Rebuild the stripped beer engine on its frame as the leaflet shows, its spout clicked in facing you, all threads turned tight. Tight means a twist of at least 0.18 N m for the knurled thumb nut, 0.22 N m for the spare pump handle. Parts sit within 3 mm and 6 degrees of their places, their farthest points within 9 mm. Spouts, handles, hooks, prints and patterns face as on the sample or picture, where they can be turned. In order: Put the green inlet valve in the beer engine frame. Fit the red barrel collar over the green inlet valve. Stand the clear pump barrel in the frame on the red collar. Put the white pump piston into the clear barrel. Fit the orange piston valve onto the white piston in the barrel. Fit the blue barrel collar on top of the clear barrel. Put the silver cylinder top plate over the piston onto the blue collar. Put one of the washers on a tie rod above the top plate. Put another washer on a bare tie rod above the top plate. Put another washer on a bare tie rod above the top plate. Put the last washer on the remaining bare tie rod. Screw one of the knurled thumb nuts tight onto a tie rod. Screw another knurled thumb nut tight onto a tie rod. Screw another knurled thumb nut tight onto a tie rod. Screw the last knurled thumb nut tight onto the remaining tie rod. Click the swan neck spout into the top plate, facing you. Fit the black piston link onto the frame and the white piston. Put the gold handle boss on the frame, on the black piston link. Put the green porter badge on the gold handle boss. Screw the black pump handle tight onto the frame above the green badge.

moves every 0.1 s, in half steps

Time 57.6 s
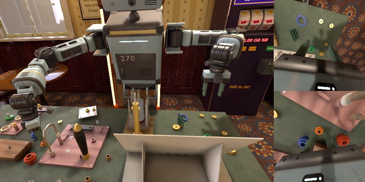C528 R373636387501600500555500416036e370553458 L594600416500600501599500489064e641540475

R497538501
R496546501499502502500
R498538499
R500524500500500500500
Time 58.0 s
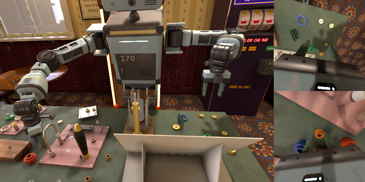C528 R372643387500600500554500416036e372557457 L594600416500600501599500489064e641540475

R500512500
hold
hold
R500498500500500500464
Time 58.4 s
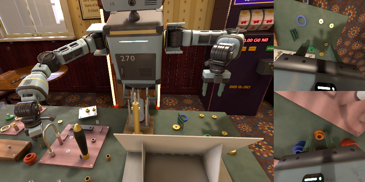C528 R372646387500600500554500416036e372558456 L594600416500600501599500489064e641540475

hold
hold
hold
hold
hold
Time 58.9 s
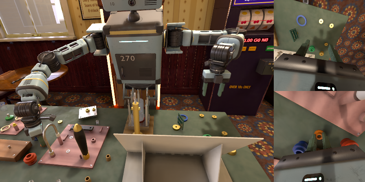C528 R372645387500600500554500416019e372558456 L594600416500600501599500489064e641540475

R502490501
R504474499
R508452501500498500500
R516432503500496500500e481456513
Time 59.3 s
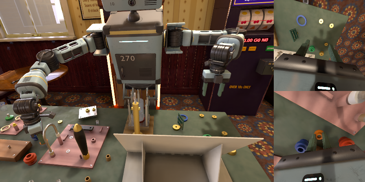C528 R374640387500600500555500416019e371555458 L594600416500600501599500489064e641540475

R530412506500494500500
R544398509500492500500
R559398512500488500500
R571406516500486500500
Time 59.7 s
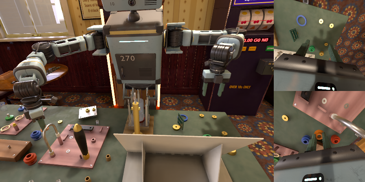C528 R381622388500600500559500419019e366544462 L594600416500600501599500489064e641540475

R582418520500484500500
R594432522501480498500
R606450524503478499500e515474480
R614464524502478501500e519478475
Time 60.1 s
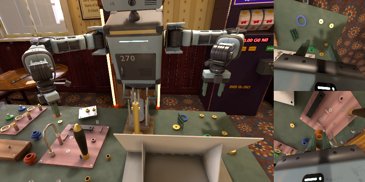C528 R403604394500600500571500430019e367538461 L594600416500600501599500489064e641540475

R616470527500478500500e526482469
R616472527501478498500e529486465
R616470527501476498500e538484458
R615474529500476500500e545484454
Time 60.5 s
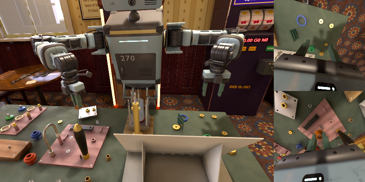C528 R428598400500600500582500443019e373534453 L594600416500600501599500489064e641540475

R614468524500478500500
R616468525501478498500
R615474529501476498500
R613470528500476500500
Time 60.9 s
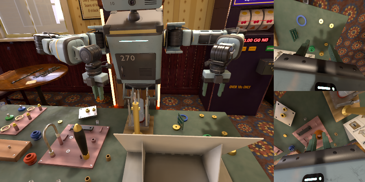C528 R454591406499600500591501459019e386531442 L594600416500600501599500489064e641540475

R614470526500478500500e581476454
R616470527501478498500e586476458
R613472528501478498500e589482463
R609476527501478498500e589486469
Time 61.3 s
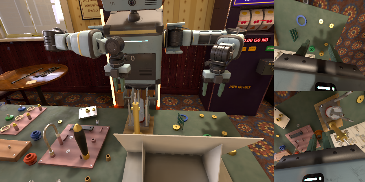C528 R479585412499600500597501475019e405526432 L594600416500600501599500489064e641540475

R596486522500480500500
R576498518500484500500
R552504514501490498500
R531504508501494498500
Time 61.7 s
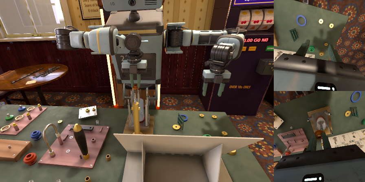C528 R496583416499600500599501487019e420525428 L594600416500600501599500489064e641540475

R512502502
hold
R500500500
hold
R500502500
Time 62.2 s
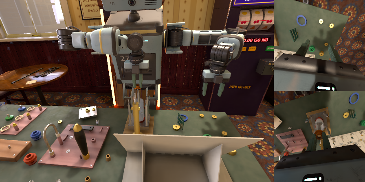C528 R498584416499600501599501488019e422525428 L594600416500600501599500489064e641540475

R500508500
R502514501
R502518501499500502500
R500520500
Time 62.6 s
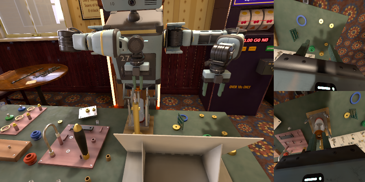C528 R498587416499600500599501488019e422527428 L594600416500600501599500489064e641540475

R500520500
R500520500
R500518500
R500514500
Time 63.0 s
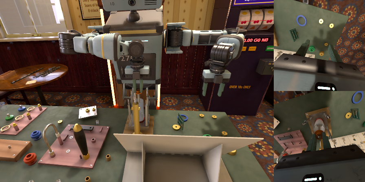C528 R498591416499600500599501488019e423529427 L594600416500600501599500489064e641540475

R500508500
hold
hold
R500512500 L494508504500500500512
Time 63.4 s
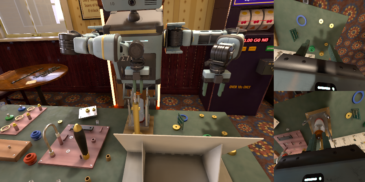C528 R498592416499600500599501488019e423530427 L593600416500600501599500489064e641540475

R500526500 L485518507
R500540500 L471536511500502500500
R500548500 L458552517500504500500
R500542500 L445568526500506500500
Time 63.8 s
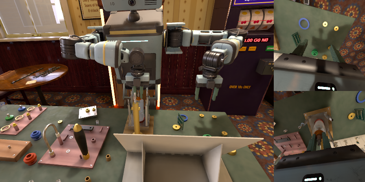C528 R498600416498600500599502488019e423534427 L588608419501600501599500487076e640541472

R500528500 L435580530498506499500e485506451
R500512500 L431586534500506500500
R500504500500500500511 L433582530500506500500
L440574528500504500500
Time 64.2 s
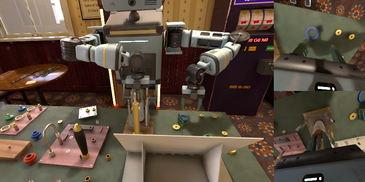C528 R498603416498600500599502488022e423536427 L573626425502600501598498483076e635544459

R500498500 L452560524499504502500
R500488500 L467540516
R500476500 L480522510
R500456500 L490510503500502500500
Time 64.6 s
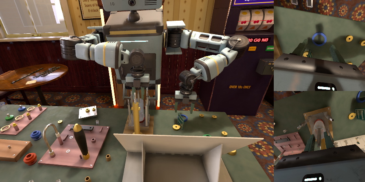C528 R498600416498600500599502488030e423535427 L565636429502600500598498481076e630548451

R498436499e496460505
R496422501e494452506
R490420503e487456508 L502500501
R475442506502504501500e471472509
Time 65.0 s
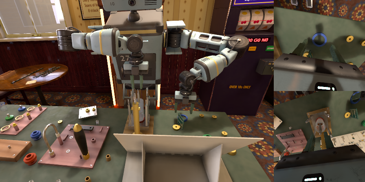C528 R496583417499600500599501487030e421526428 L565636429502600500598498480076e630549451

R457462509500506500500e458476513
R432492513500510500500
R412508516500512500500
R397518522500514500500
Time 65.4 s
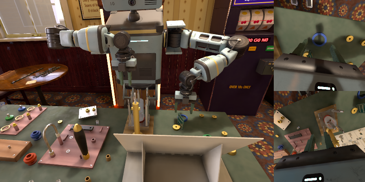C528 R480582420499600500598501480030e407524432 L565636429502600500598498480076e630548451

R390520524500516500500
R387522523500516500500e396508555
R387522523502516501500
R389520523502516501500
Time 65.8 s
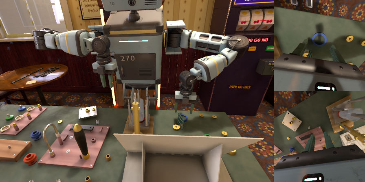C528 R455587425500600501595500468030e384527444 L565636429502600500598498480076e630548451

R386522524500516500500
R386522524499516502500
R386522524501514503500e422516598
R389520523502514501500e430516605
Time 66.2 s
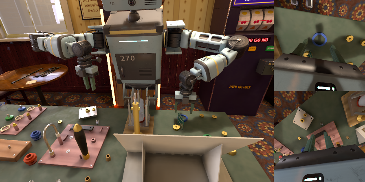C528 R430591431500600501590500457030e365532464 L565636429502600500598498480076e630548451

R389520523500516500500e442520609 L500500500
R386522524499516502500
R386520524499516502500
R388520525501516503500
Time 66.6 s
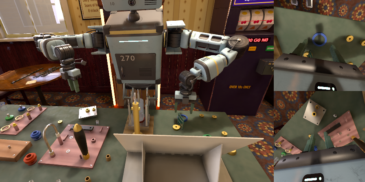C528 R409596435501600500585499448030e353537489 L565636429502600500598498480076e630548451

R393520523502516501500
R409516520502514501500
R425512515499510502500
R450510510499506502500
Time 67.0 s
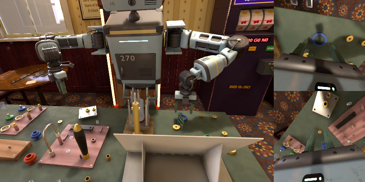C528 R387600440501600501579500439030e351540507 L565636429502600500598498480076e630548451

R470506507500504500500
R487502502
hold
R500500500
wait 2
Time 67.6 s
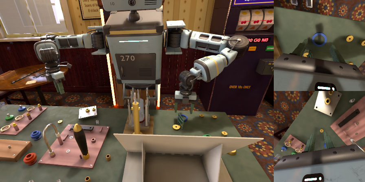C528 R385600441501600501578500438030e351540510 L565636429502600500598498480076e630548451

L500508500
L500516500
L501530498
L500542500500498500500
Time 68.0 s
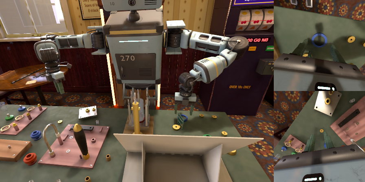C528 R385600441501600501578500438030e351540510 L565638428502600500598498480076e629550450

L500540500
L500532500
L498524499499500502500
L500518500
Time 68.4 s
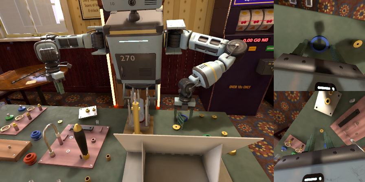C528 R385600441501600501578500438030e351540510 L565647428502600500598498481076e628553448

hold
hold
L500504500500500500460
L500504500500500500460
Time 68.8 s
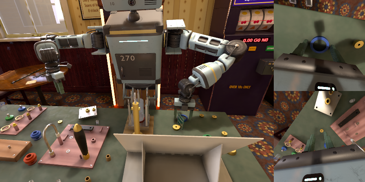C528 R385600441501600501578500438030e351540510 L565648428502600500598498481069e627554448

L502504501500500500460
L502504501500500500460
L502504501500500500490
L502504501500500500490
L502504501500500500490
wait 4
L500492500e501490498
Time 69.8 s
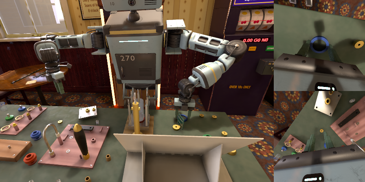C528 R385600441501600501578500438030e351540510 L565648428502600500598498481058e627554448

L498478499
L491452497
L484428497
L473408493
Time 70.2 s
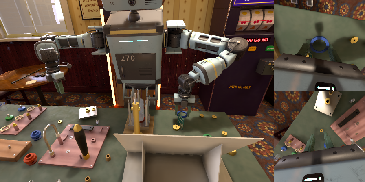C528 R385600441501600501578500438030e351540510 L564640428502600500598498481058e628550448

L458398492502498501500e487462476
L440398490
L425404485501498498500
L415412484500496500500
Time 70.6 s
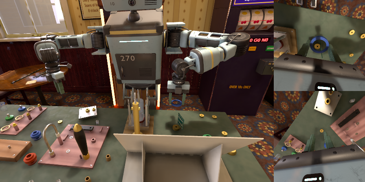C528 R385600441501600501578500438030e351540510 L551616425502600500598498482058e623542440

L413416483500496500500
L413418483e423454436
L411418482500496500500e421452441
L407420481e416452448
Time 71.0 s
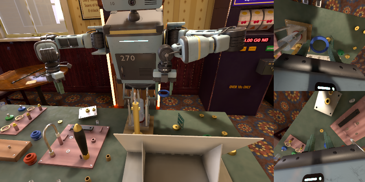C528 R385600441501600501578500438030e351540510 L531597421502600499599498485058e606532426

L405426482502496501500e410456454
L403436482500496500500e405458461
L407452483
L419474483499498502500
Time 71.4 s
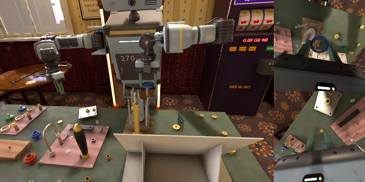C528 R385600441501600501578500438030e351540510 L513584418502600500599498488058e585524417

L435500486499498502500
L458534492499498502500
L477560494
L491574497e488538492
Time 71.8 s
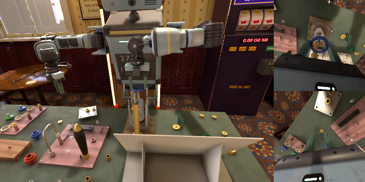C528 R385600441501600501578500438030e351540510 L500589415502600500599498489058e575527413

L497574501e496536494
L501558503e497528497
L500534500
L500516500
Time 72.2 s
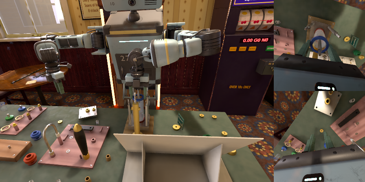C528 R385600441501600501578500438030e351540510 L499601415501600499599499489058e574533413

hold
hold
hold
L500504500
L500510500
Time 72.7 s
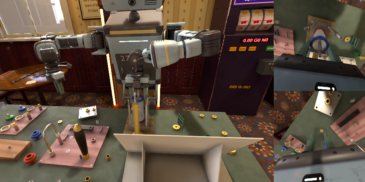C528 R385600441501600501578500438030e351540510 L500602415501600499599499489058e574534412

L500516500503498499500
L500516500
L500514500500500500500
L500510500
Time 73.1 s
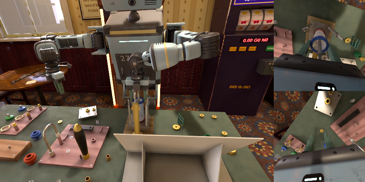C528 R385600441501600501578500438030e351540510 L500605415502600500599498490058e574536412

L500506500
L500502500
hold
hold
R506506502500504500512 L500502500500500500511
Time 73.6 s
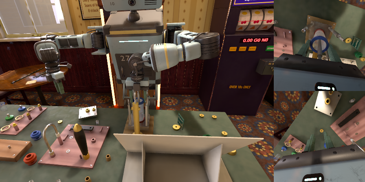C528 R385600441501600501578500438030e351540510 L500606415502600500599498490058e574536412

R514514503500508500500 L500500500
R527528507500516500500 L500492500
R540540512500524500500 L502476501
R555556519500532500500 L504456499
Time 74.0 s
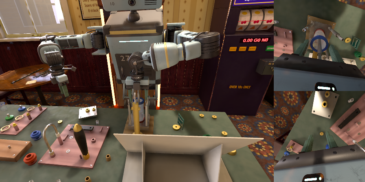C528 R390606442501600501570500429042e351541508 L500604415502600500599498490069e574535412

R564566522500540500500 L509438499
R569570521500542500500 L519424500e522454510
R569570521500542500500e507512443 L528420499e531450515
R559560518500536500500e508510446 L540436499
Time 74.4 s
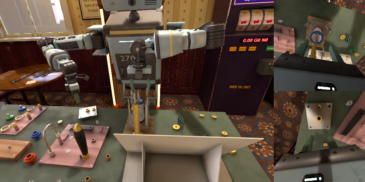C528 R405621447500600502545501411042e352544498 L503588415501600500599499490069e579526414

R546544514500528500500 L557462500
R532532511500520500500 L577490499
R519518506498512499500 L594510498
R509508503 L606522500
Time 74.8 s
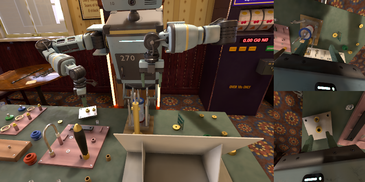C528 R412629450500600501531501405042e353546490 L520584415501600500599499490069e595526420

L611524502e601518558
L612524500e601518568
L612524500e596524577
L614524499e589526585
